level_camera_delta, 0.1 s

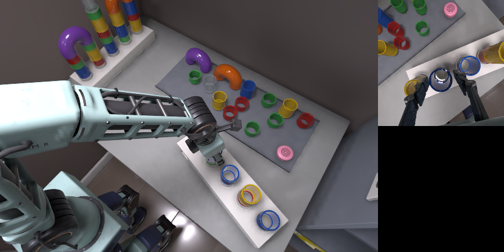R 43 672 232, 17 98 9, 48 -1 -88, 70. Base. Camera 827, -4 90 43, 100 5 0

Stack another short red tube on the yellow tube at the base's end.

R508471506
